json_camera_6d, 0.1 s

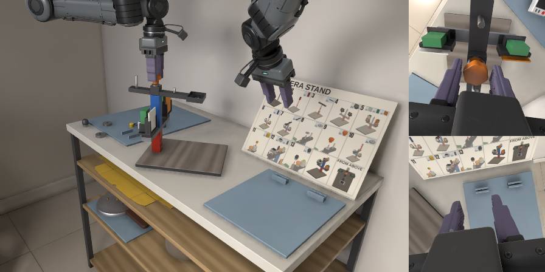R 197 -97 841, 35 65 68, 69 31 -65, 43. L -156 -193 1025, -4 92 39, 26 -37 89, 42. Base. Camera 511, 4 -92 -39
{"right": {"position": [0.197, -0.097, 0.841], "rotation": [0.633, -0.695, 0.340, 0.691, 0.310, -0.653], "gripper": 0.043}, "left": {"position": [-0.156, -0.193, 1.025], "rotation": [-0.965, -0.136, 0.225, 0.260, -0.372, 0.891], "gripper": 0.042}, "base": [0.000, 0.000, 0.000]}

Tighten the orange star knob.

{"right": {"position": [0.197, -0.097, 0.841], "rotation": [0.633, -0.695, 0.340, 0.691, 0.310, -0.653], "gripper": 0.043}, "left": {"position": [-0.156, -0.193, 1.025], "rotation": [-0.999, -0.039, -0.006, 0.010, -0.395, 0.919], "gripper": 0.029}, "base": [0.000, 0.000, 0.000]}
